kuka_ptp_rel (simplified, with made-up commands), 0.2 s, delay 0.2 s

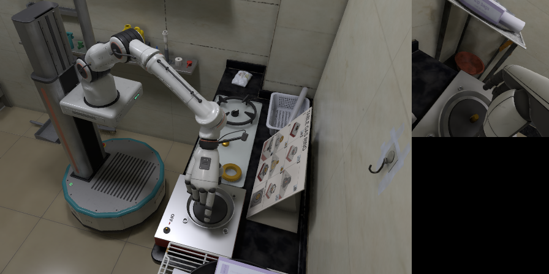R joints 22 47 62 -57 62 69, 763 -391 138, 12 -2 -99, 8 -100 3, 100, tips 21 -16 175, 21 149 176, 9 62 106, -14 57 100, -30 55 89. Torso joints 479. Camera 913 -974 1060, -21 67 -71, 94 33 3

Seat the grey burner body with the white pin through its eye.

PTP_REL {A1 -0.05, A2 -0.23, A3 0.14, A4 -0.02, A5 0.10, A6 0.30}
GRIP(97.5)
SET_thumb({thumb_x -0.1, thumb_y 2.5, thumb_z 0.5})
SET_index({index_x 0.0, index_y -5.9, index_z 1.0})
SET_ring({ring_x -0.2, ring_y -0.1, ring_z -1.1})
